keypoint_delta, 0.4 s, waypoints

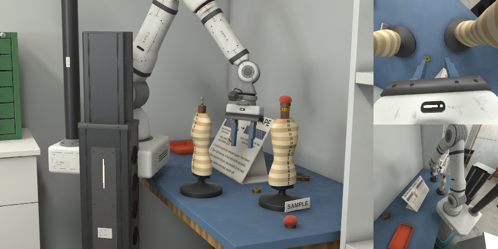R 176 336 1650, -8 99 -14, -88 -1 48, 46. Base. Camera 495, 0 17 99, 100 -1 0

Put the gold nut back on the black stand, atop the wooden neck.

R540642484527503550515504516 B500500500
